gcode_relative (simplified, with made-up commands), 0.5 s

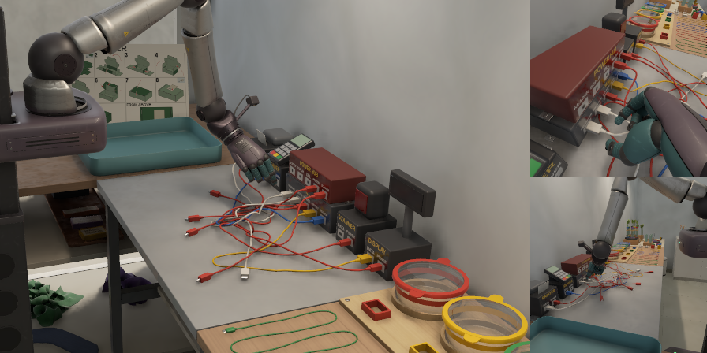R 595 33 73, 51 2 -86, 5 -100 0, 14, tips 15 27 124, 15 67 125, 6 44 74, -10 41 65, -22 39 59. Base. Camera -230 -1652 799, 41 84 -36, 91 -42 4

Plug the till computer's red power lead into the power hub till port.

G91 G1 X-17.1 Y11.6 Z4.4 A0.1 B0.9 C21.1 S11.2
M100 (thumb) -0.1 0.1 -0.4
M100 (index) 0.5 -1.0 -0.3
M100 (middle) 0.1 -0.2 0.9
M100 (ring) 0.0 0.0 0.4
M100 (little) 0.8 0.1 0.0
